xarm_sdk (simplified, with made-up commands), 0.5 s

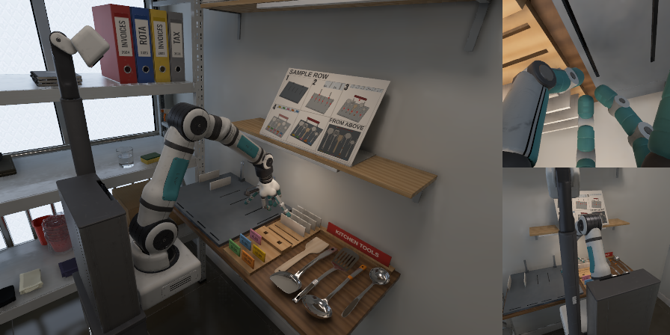R 619 24 74, 28 -4 -96, 92 28 26, 19, tips 0 -18 146, 113 -36 129, 10 14 147, -10 14 147, -108 -35 133. Base. Camera -200 -707 748, 62 67 -41, 75 -66 6
arm.set_servo_cartesian([619.2, 24.5, 74.3, 164.6, 6.6, 105.0])
arm.set_gripper_position(100)
arm.move_thumb(0.0, -17.5, 146.4)
arm.move_index(112.6, -36.4, 129.5)
arm.move_middle(10.4, 13.7, 147.0)
arm.move_ring(-10.5, 13.7, 146.9)
arm.move_little(-108.4, -35.2, 133.2)
base.move(0.0, 0.0, 0.0)

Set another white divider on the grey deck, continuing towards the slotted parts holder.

arm.set_servo_cartesian([638.8, -65.5, 73.1, 161.3, 4.9, 89.4])
arm.move_thumb(0.0, -17.3, 145.9)
arm.move_index(112.7, -36.4, 129.8)
arm.move_middle(11.3, 14.2, 147.6)
arm.move_ring(-10.2, 14.3, 147.2)
arm.move_little(-112.3, -36.4, 129.3)
base.move(0.1, -0.1, 0.0)
